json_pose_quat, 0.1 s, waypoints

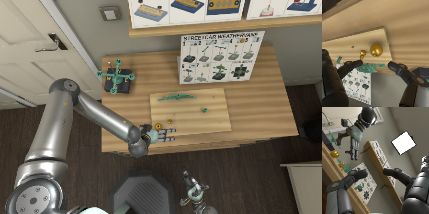R 388 -58 949, 36 69 62, -7 -65 76, 32, tips 0 -26 129, 23 102 129, 0 24 131, -23 103 129. L 459 221 939, 58 11 -80, -36 92 -13, 55, tips 0 37 134, 23 -102 129, 0 -36 136, -23 -98 133. Base. Camera 335 71 1960, 21 19 -96, 66 -75 -1
{"right": {"position": [0.388, -0.058, 0.949], "rotation": [0.106, 0.152, 0.406, 0.895], "gripper": 0.032, "thumb": [0.000, -0.026, 0.129], "index": [0.023, 0.102, 0.129], "middle": [0.000, 0.024, 0.131], "ring": [-0.023, 0.103, 0.129]}, "left": {"position": [0.459, 0.221, 0.939], "rotation": [0.312, -0.194, 0.930, -0.006], "gripper": 0.055, "thumb": [0.000, 0.037, 0.134], "index": [0.023, -0.102, 0.129], "middle": [0.000, -0.036, 0.136], "ring": [-0.023, -0.098, 0.133]}, "base": [0.000, 0.000, 0.000]}

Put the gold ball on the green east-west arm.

{"right": {"position": [0.388, -0.057, 0.949], "index": [0.023, 0.103, 0.129], "ring": [-0.023, 0.102, 0.130]}, "left": {"position": [0.465, 0.218, 0.924], "rotation": [0.321, -0.204, 0.925, -0.003], "gripper": 0.056, "index": [0.023, -0.102, 0.130], "ring": [-0.023, -0.103, 0.128]}, "base": [0.000, 0.001, -0.001]}
